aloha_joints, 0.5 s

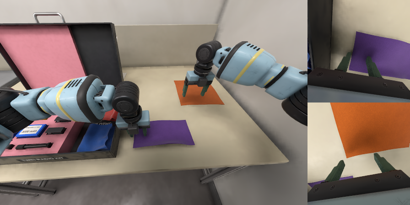R joints 122 29 -85 71 89 -95 38, 630 -208 72, 0 0 -100, 6 -100 0, 89. L joints 117 28 -88 115 85 -89 91, 433 66 20, 1 -5 -100, 7 -100 5, 46. Torso joints 339. Base. Head 0 45. Camera 218 0 421, 71 0 -71, 0 -100 0
[2.035, 0.484, -1.542, 2.000, 1.485, -1.545, 1.581, 0.42, 2.134, 0.512, -1.490, 1.233, 1.552, -1.651, 0.658, 0.81, 0.339, 0.000, 0.000, 0.000, 0.000, 0.787]

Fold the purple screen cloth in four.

[2.025, 0.485, -1.549, 1.999, 1.471, -1.537, 1.580, 0.42, 2.134, 0.511, -1.490, 1.233, 1.552, -1.651, 0.658, 0.81, 0.339, 0.000, 0.000, 0.000, 0.000, 0.787]
